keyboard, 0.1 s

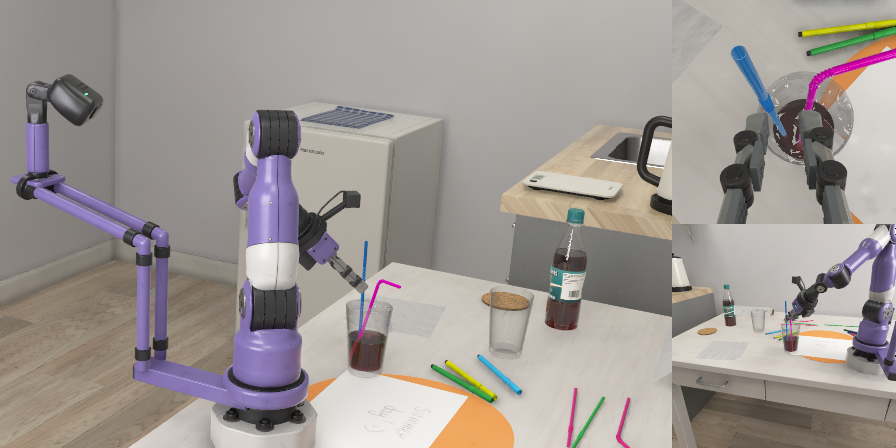R 66 519 1520, 67 69 26, 36 0 -93, 20. Camera 675, 2 27 96, 100 -7 0

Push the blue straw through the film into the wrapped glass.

> a7 r5 s4
